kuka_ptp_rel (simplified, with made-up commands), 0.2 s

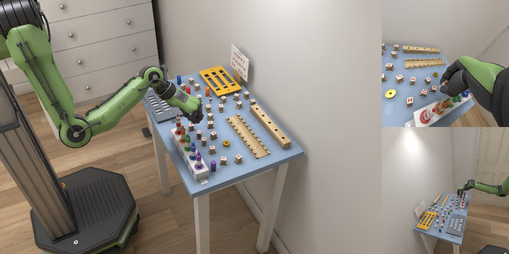R joints 1 28 113 -82 59, 486 -346 133, 16 6 -99, 67 -74 6, 5, tips 15 37 124, 24 57 125, 5 56 125, -10 41 57. Torso joints 777. Base. Camera 112 -1147 927, 30 66 -69, 89 -45 -4

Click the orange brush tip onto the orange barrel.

PTP_REL {A1 -3.84, A2 2.07, A3 6.12, A4 -3.88, A5 1.91}
GRIP(0.0)
